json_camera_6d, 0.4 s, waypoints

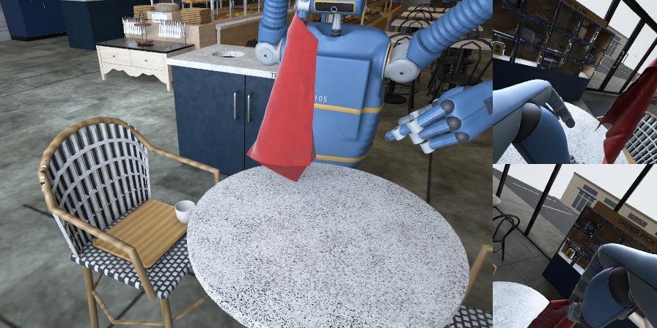R 125 -348 793, -4 97 25, -11 25 -96, 0, tips 26 64 197, 30 89 199, 11 72 101, -19 70 90. L 386 -91 862, -67 27 70, 59 -38 71, 54, tips 27 -20 198, 27 -130 200, 11 -70 120, -18 -65 107. Camera 1345, 1 -88 -48
{"right": {"position": [0.125, -0.348, 0.793], "rotation": [0.994, 0.061, -0.095, -0.107, 0.248, -0.963], "gripper": 0.000, "thumb": [0.026, 0.064, 0.197], "index": [0.030, 0.089, 0.199], "middle": [0.011, 0.072, 0.101], "ring": [-0.019, 0.070, 0.090]}, "left": {"position": [0.386, -0.091, 0.862], "rotation": [-0.454, -0.886, -0.096, 0.592, -0.381, 0.710], "gripper": 0.054, "thumb": [0.027, -0.020, 0.198], "index": [0.027, -0.130, 0.200], "middle": [0.011, -0.070, 0.120], "ring": [-0.018, -0.065, 0.107]}}

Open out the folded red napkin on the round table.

{"right": {"position": [0.125, -0.347, 0.794], "rotation": [0.994, 0.061, -0.095, -0.107, 0.248, -0.963], "gripper": 0.000, "thumb": [0.027, 0.073, 0.195], "index": [0.031, 0.081, 0.197], "middle": [0.011, 0.072, 0.101], "ring": [-0.019, 0.069, 0.090]}, "left": {"position": [0.386, -0.090, 0.861], "rotation": [-0.449, -0.889, -0.095, 0.595, -0.377, 0.710], "gripper": 0.054, "thumb": [0.027, -0.020, 0.198], "index": [0.027, -0.129, 0.200], "middle": [0.011, -0.070, 0.120], "ring": [-0.018, -0.065, 0.107]}}
